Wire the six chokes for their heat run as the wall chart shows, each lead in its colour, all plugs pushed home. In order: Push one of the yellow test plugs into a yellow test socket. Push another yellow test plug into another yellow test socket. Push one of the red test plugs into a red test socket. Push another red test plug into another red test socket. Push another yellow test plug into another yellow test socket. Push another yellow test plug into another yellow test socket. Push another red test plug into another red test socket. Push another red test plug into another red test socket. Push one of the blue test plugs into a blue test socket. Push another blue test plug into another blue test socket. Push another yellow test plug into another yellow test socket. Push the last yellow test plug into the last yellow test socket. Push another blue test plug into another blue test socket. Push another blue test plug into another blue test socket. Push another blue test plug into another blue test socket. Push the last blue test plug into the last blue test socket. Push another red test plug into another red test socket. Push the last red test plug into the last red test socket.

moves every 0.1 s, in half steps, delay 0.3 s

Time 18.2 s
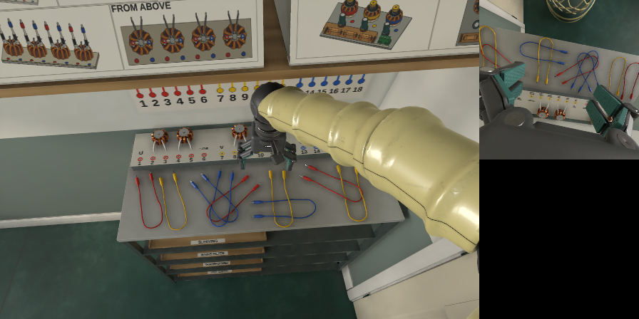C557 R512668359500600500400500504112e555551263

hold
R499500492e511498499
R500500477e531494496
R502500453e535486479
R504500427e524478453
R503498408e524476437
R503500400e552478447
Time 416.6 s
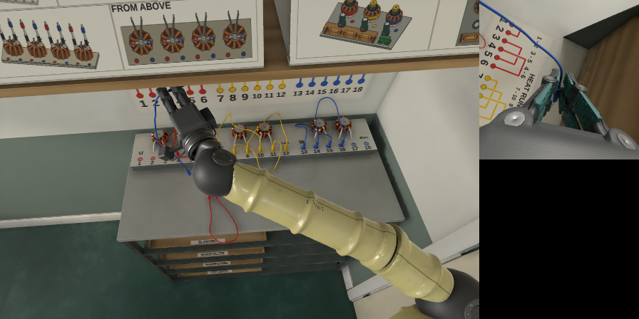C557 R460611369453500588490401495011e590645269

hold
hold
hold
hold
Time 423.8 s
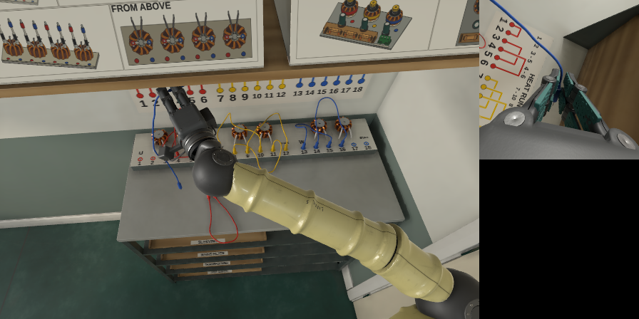C557 R460611369453500588490401495011e590645269

hold
hold
hold
hold
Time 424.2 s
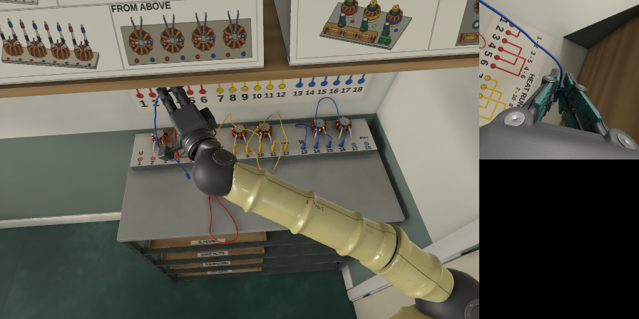C557 R460611369453500588490401495011e590645269

hold
hold
hold
hold
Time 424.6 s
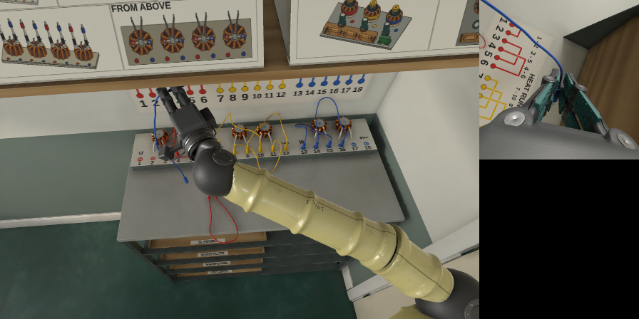C557 R460611369453500588490401495011e590645269

hold
hold
hold
hold
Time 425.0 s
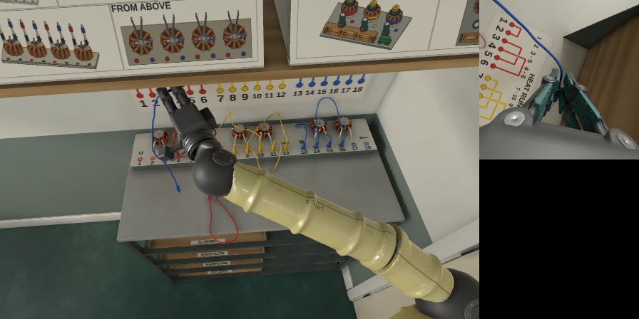C557 R460611369453500588490401495011e590645269

hold
hold
hold
hold
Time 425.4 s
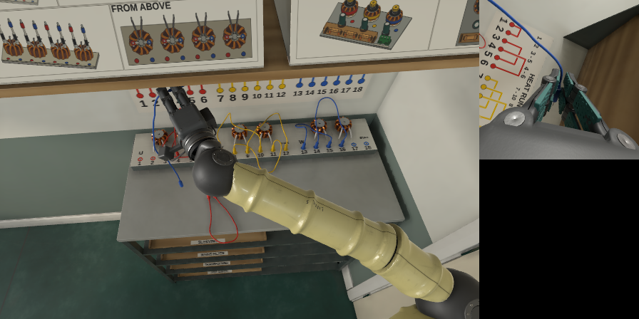C557 R460611369453500588490401495011e590645269

hold
hold
hold
hold
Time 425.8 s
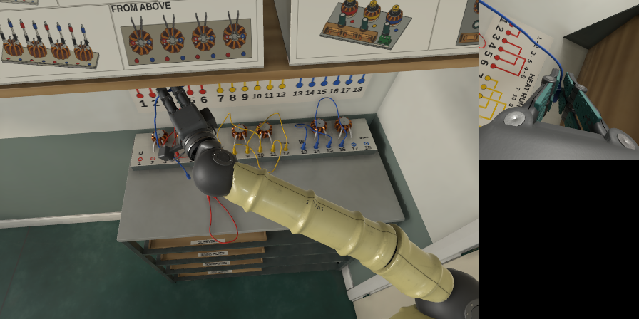C557 R460611369453500588490401495011e590645269

hold
hold
hold
hold
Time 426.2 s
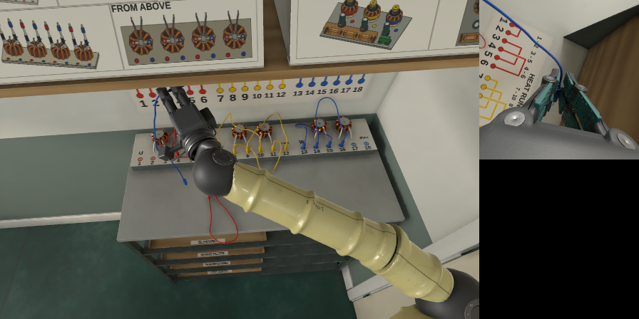C557 R460611369453500588490401495011e590645269

hold
hold
hold
hold
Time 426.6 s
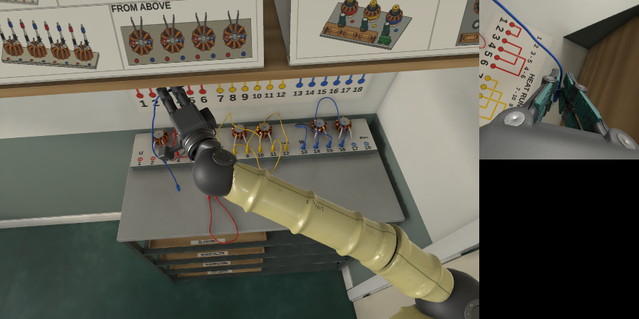C557 R460611369453500588490401495011e590645269

hold
hold
hold
hold
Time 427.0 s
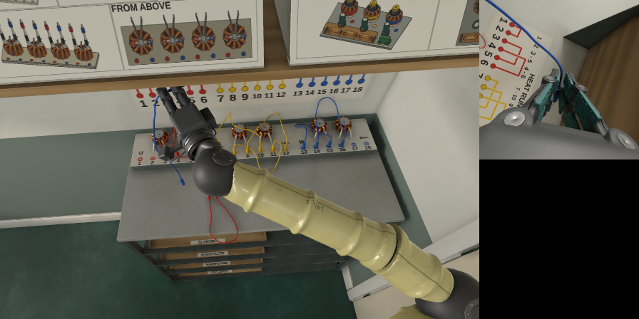C557 R460611369453500588490401495011e590645269

hold
hold
hold
hold
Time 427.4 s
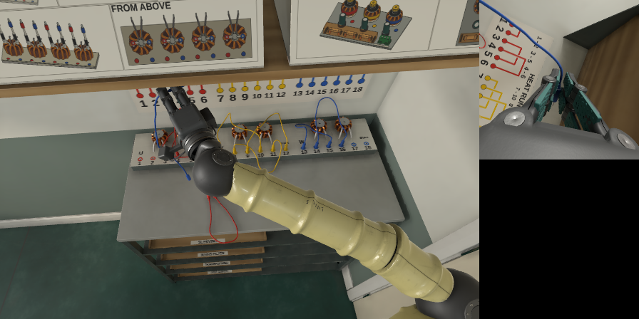C557 R460611369453500588490401495011e590645269

hold
hold
hold
hold
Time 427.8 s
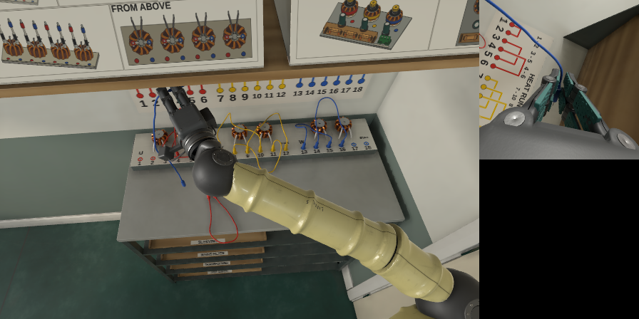C557 R460611369453500588490401495011e590645269

hold
hold
hold
hold
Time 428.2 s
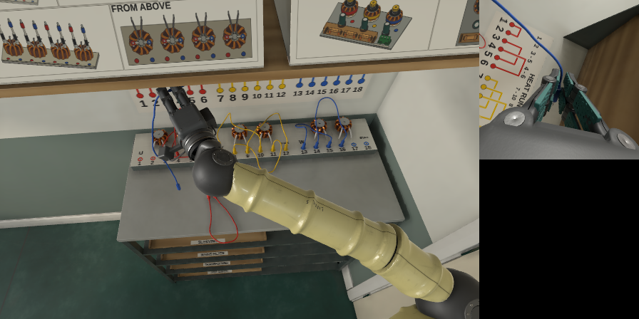C557 R460611369453500588490401495011e590645269

hold
hold
hold
hold
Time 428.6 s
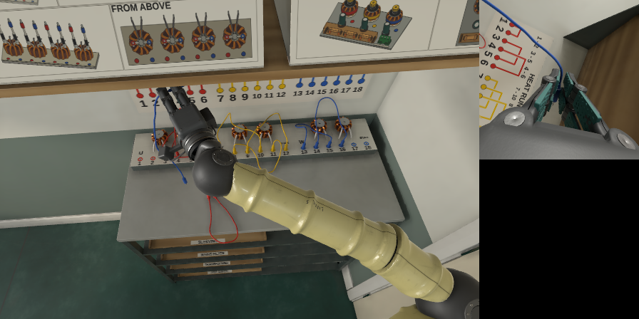C557 R460611369453500588490401495011e590645269

hold
hold
hold
hold
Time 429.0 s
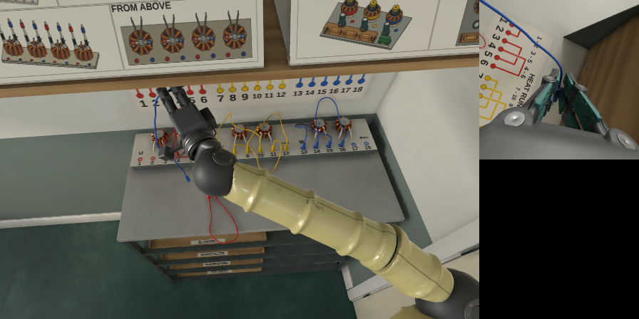C557 R460611369453500588490401495011e590645269

hold
hold
hold
hold
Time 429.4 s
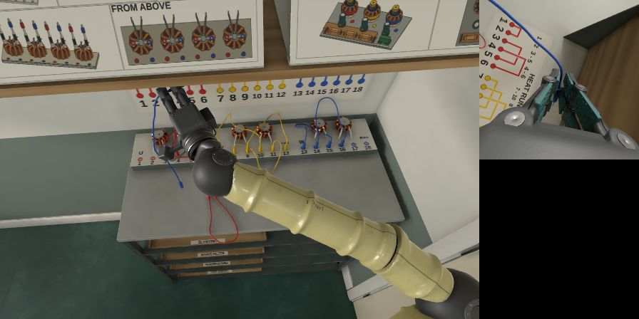C557 R460611369453500588490401495011e590645269

hold
hold
hold
hold
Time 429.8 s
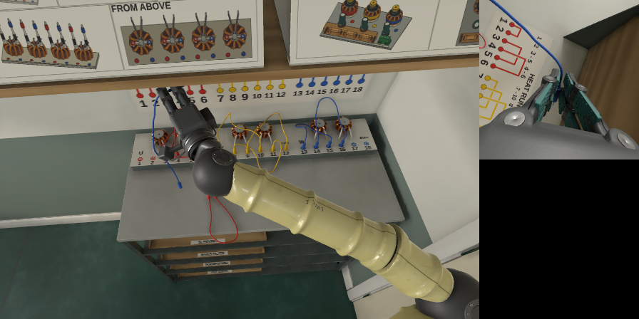C557 R460611369453500588490401495011e590645269

hold
hold
hold
hold
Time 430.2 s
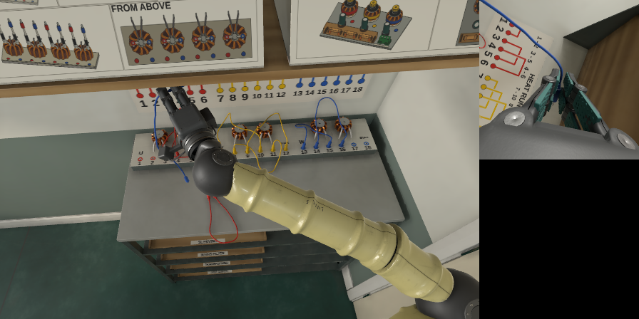C557 R460611369453500588490401495011e590645269

hold
hold
hold
hold
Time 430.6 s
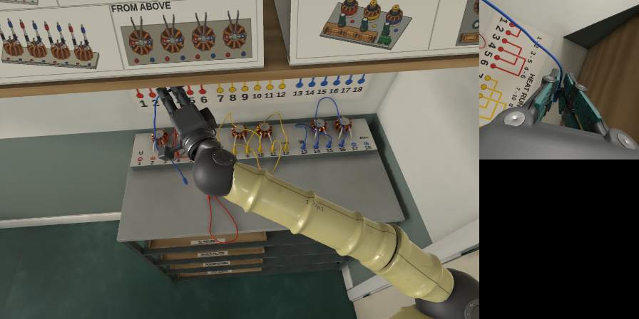C557 R460611369453500588490401495011e590645269

hold
hold
hold
hold
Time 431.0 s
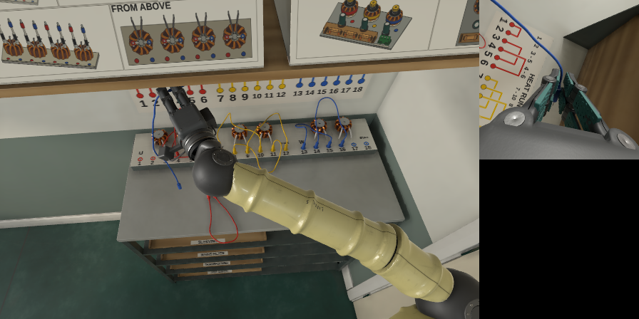C557 R460611369453500588490401495011e590645269

hold
hold
hold
hold
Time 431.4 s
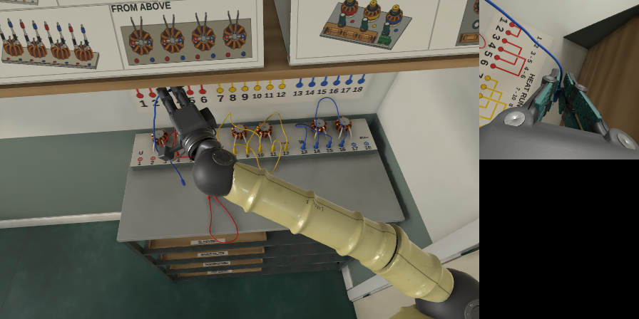C557 R460611369453500588490401495011e590645269

hold
hold
hold
hold
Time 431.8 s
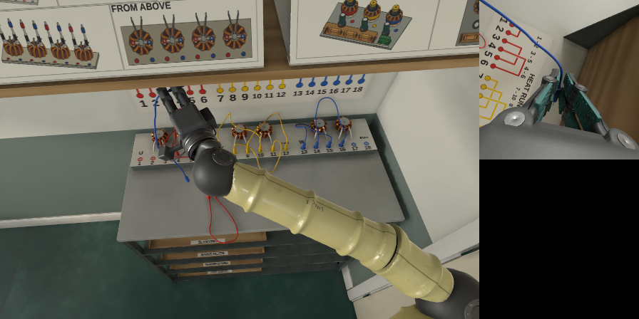C557 R460611369453500588490401495011e590645269

hold
hold
hold
hold
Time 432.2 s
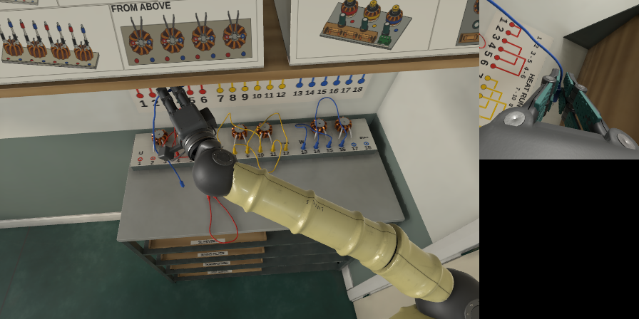C557 R460611369453500588490401495011e590645269

hold
hold
hold
hold
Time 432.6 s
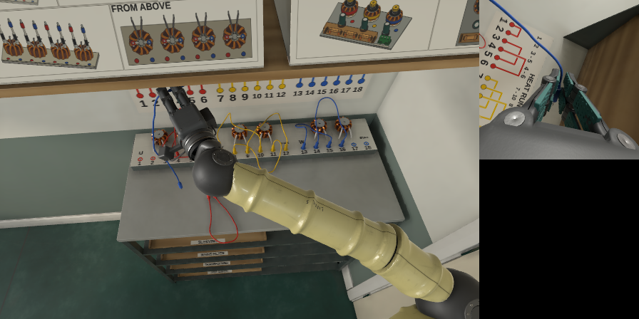C557 R460611369453500588490401495011e590645269

hold
hold
hold
hold
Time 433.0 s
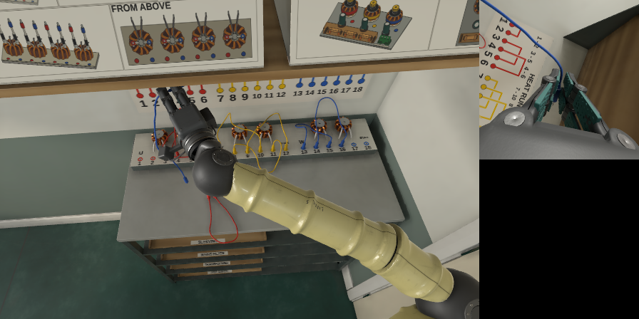C557 R460611369453500588490401495011e590645269

hold
hold
hold
hold
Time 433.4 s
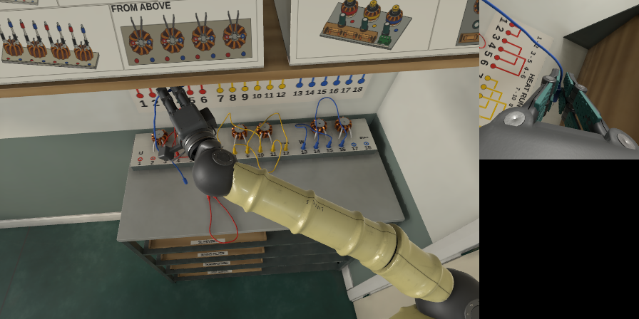C557 R460611369453500588490401495011e590645269

hold
hold
hold
hold
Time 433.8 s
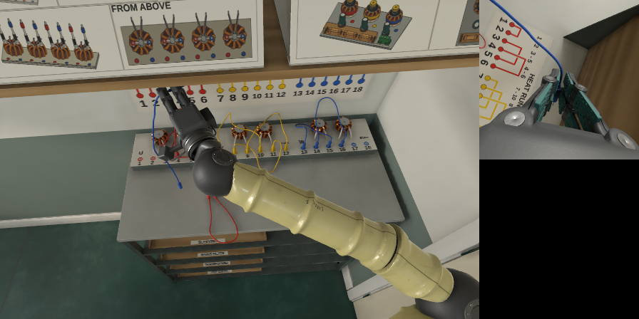C557 R460611369453500588490401495011e590645269

hold
hold
hold
hold
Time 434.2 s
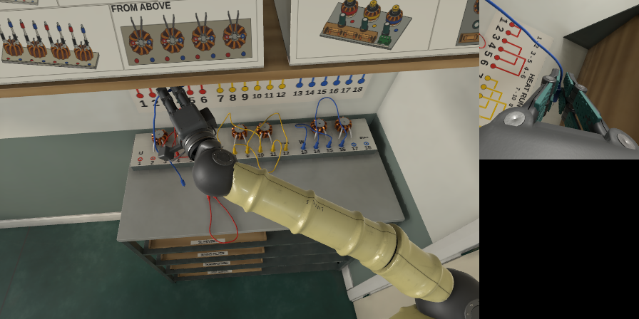C557 R460611369453500588490401495011e590645269

hold
hold
hold
hold
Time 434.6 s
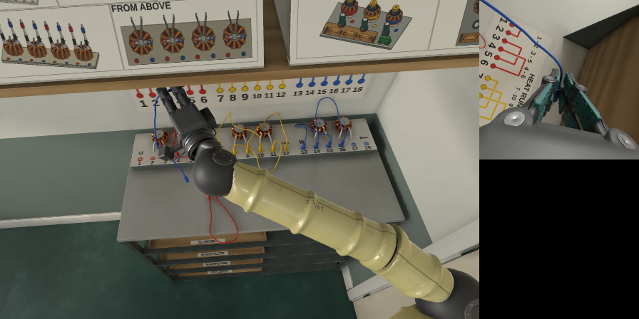C557 R460611369453500588490401495011e590645269

hold
hold
hold
hold
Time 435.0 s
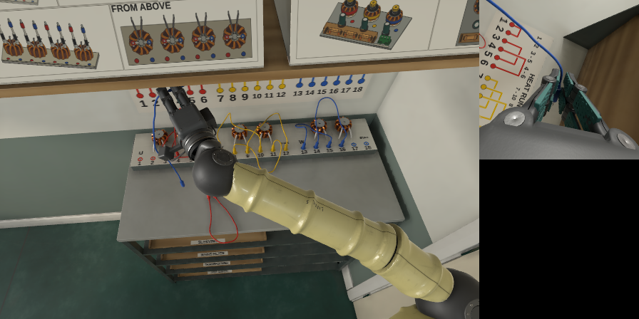C557 R460611369453500588490401495011e590645269

hold
hold
hold
hold
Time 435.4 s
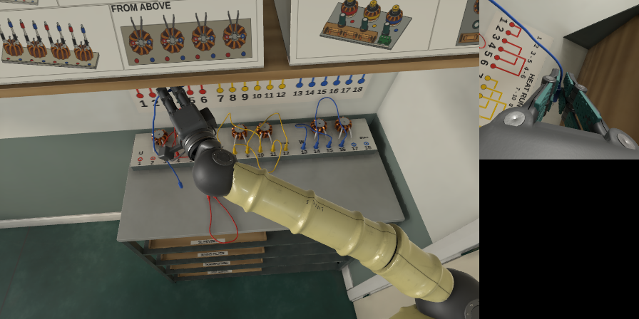C557 R460611369453500588490401495011e590645269

hold
hold
hold
hold
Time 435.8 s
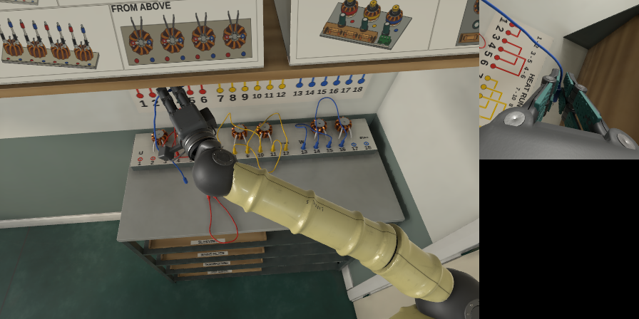C557 R460611369453500588490401495011e590645269

hold
hold
hold
hold
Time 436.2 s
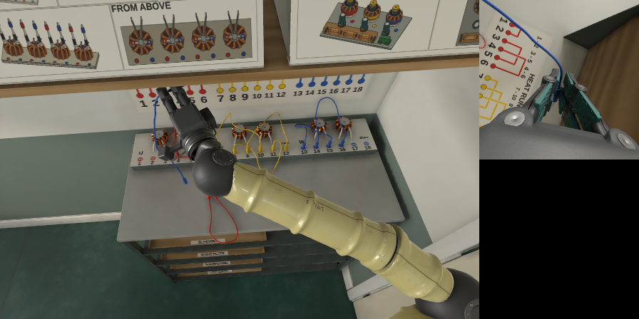C557 R460611369453500588490401495011e590645269

hold
hold
hold
hold
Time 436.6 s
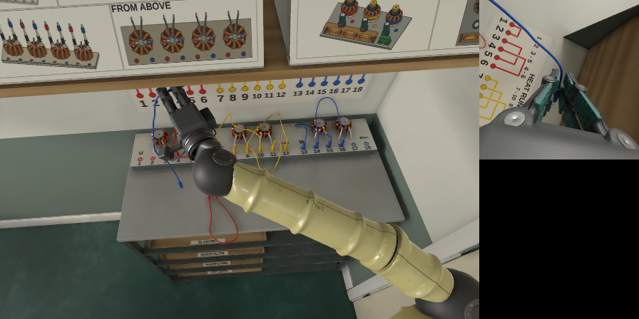C557 R460611369453500588490401495011e590645269

hold
hold
hold
hold
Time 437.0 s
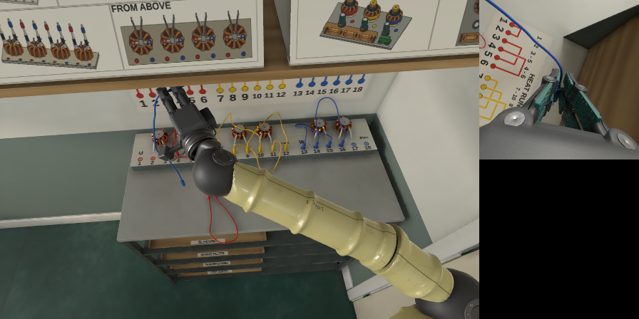C557 R460611369453500588490401495011e590645269

hold
hold
hold
hold
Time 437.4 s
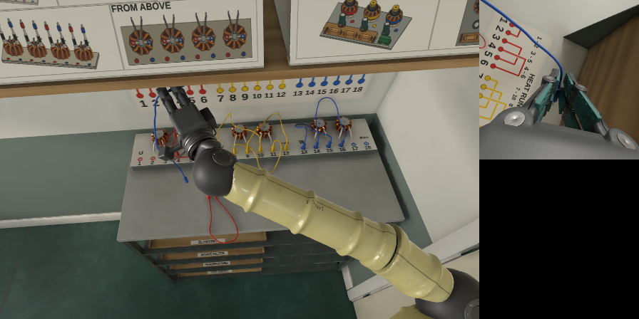C557 R460611369453500588490401495011e590645269

hold
hold
hold
hold
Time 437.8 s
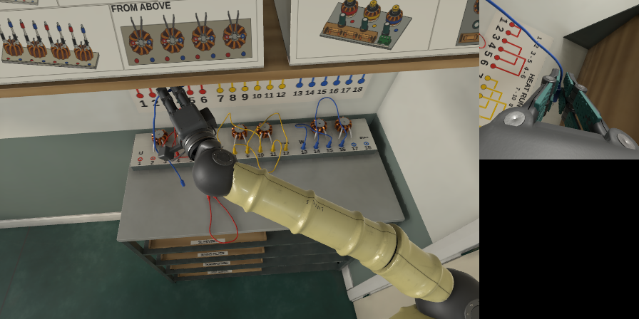C557 R460611369453500588490401495011e590645269

hold
hold
hold
hold
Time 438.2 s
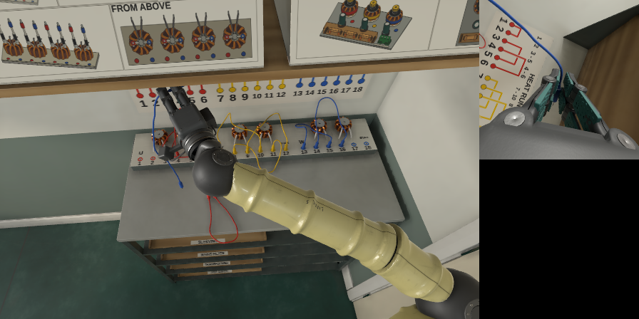C557 R460611369453500588490401495011e590645269

hold
hold
hold
hold
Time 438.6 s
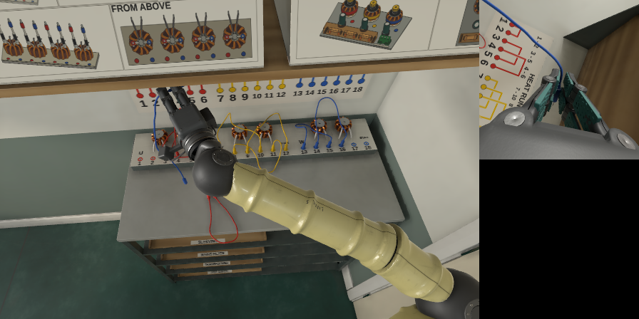C557 R460611369453500588490401495011e590645269

hold
hold
R515504497
R538508494497500500500
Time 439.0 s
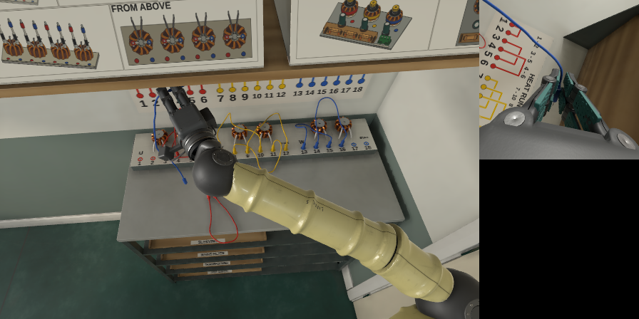C557 R460611369453500588490401495011e590645269

R574516487491500498500
R599524481482500496500
R607526480474498495500
R605526481467496494500
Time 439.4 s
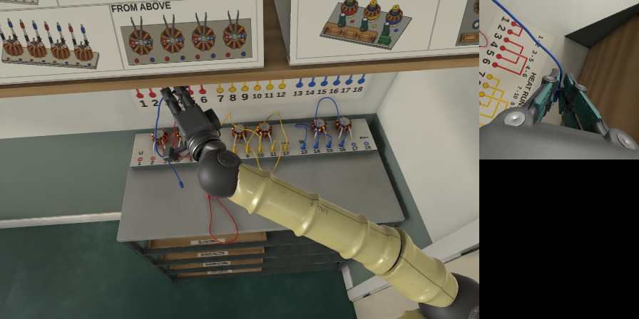C557 R464612368453501588490401496011e593646266

R596524484463492499500e531498422
R586522484462490503500e524526450
R588524485463488509500e521538461
R595526483463484514500e520536455
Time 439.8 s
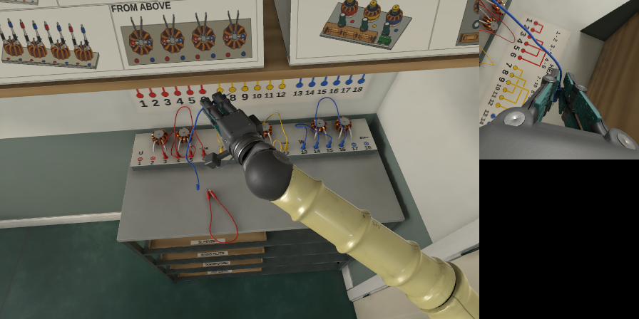C557 R486617364452518586487402513011e603643245

R602524481467484522500e521544451
R605524481471486530500
R605526483476488537500
R605526483483492540500
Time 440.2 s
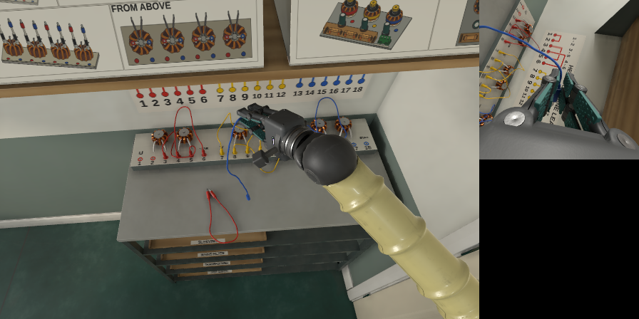C557 R506623361443536574490408538011e608650234

R602528484487496543500
R598538486491502544500e513552432
R589552494494508546500
R577570500497512546500
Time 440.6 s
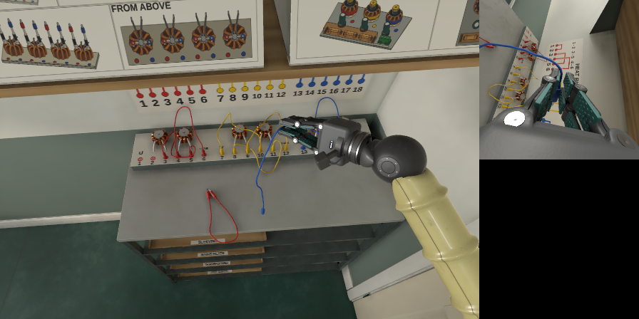C557 R526627357430534563506415552011e613659221

R562580506498516544500
R544588509498520542500
R530588514497522539500
R523582516497524533500
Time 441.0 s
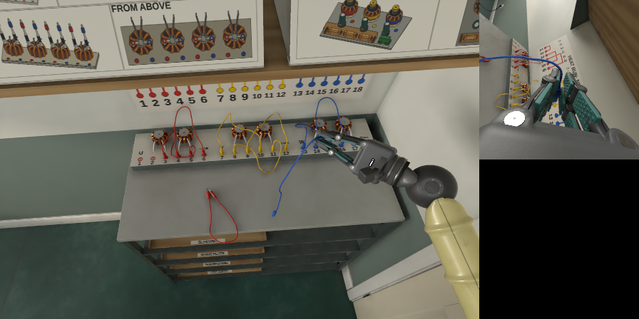C557 R549639355424510565538426556011e615669206

R519576518495524529500
R524568521492524527500
R536558529490524525500
R547550534490526525500
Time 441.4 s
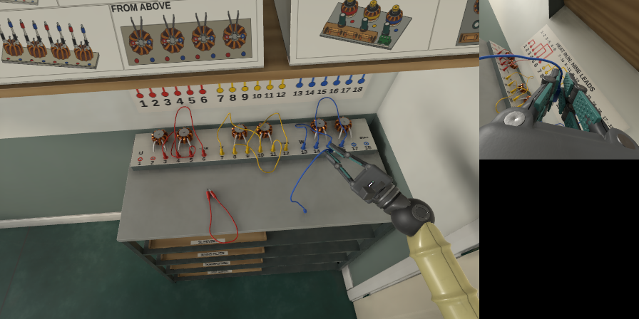C557 R557657358435491576565442549011e615674197

R561540543487530526500e497538510
R576532552483532528500e495548519
R585526557479534527500
R587522558477534525500
